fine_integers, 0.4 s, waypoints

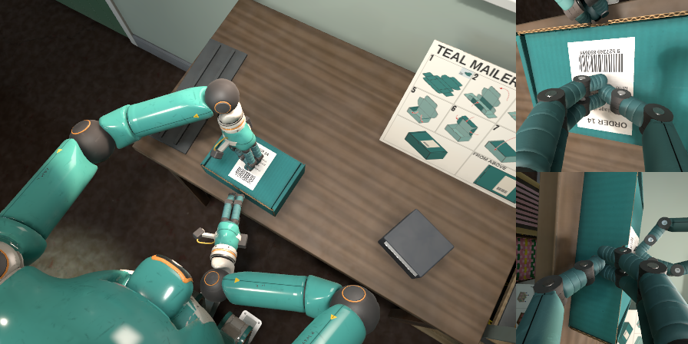R 392 20 49, 86 34 -38, 35 14 93, 0, tips 0 -5 145, 12 4 146, -12 4 146. L 485 34 86, -18 -27 -95, 16 94 -30, 0, tips 0 5 143, 12 -2 146, -12 -2 145. Base. Camera 244 -221 1042, 23 22 -95, 50 -86 -8
39224,1952,4939,12289,18100,12178,0,0,-538,14484,1152,355,14649,-1151,368,14560,48506,3390,8606,-2859,-29391,4328,0,0,493,14274,1151,-241,14575,-1152,-196,14450,0,0,0

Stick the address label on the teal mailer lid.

39277,1943,4943,12296,18096,12182,0,0,-251,14320,1151,100,14511,-1151,210,14506,45735,3628,8088,-2829,-29286,4253,0,0,-1225,13256,1152,1276,13767,-1152,1119,13745,75,-46,-2
